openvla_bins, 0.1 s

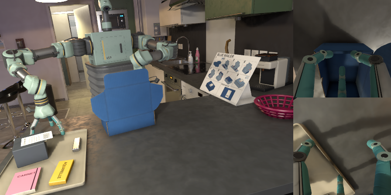R -488 170 1040, 7 93 37, 69 -31 66, 142, tips 0 -82 145, 67 39 147, -72 34 146. L -16 37 1094, 9 95 30, 80 11 -59, 50, tips 0 33 147, 29 -18 146, -27 -16 146. Base. Camera 451, -9 -95 -30

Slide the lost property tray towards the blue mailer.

126 125 137 128 128 128 230 128 129 128 128 128 128 129 129 128 128 128 128 128 128 128 103 128 127 128 128 128 128 128 128 128 128 128 128
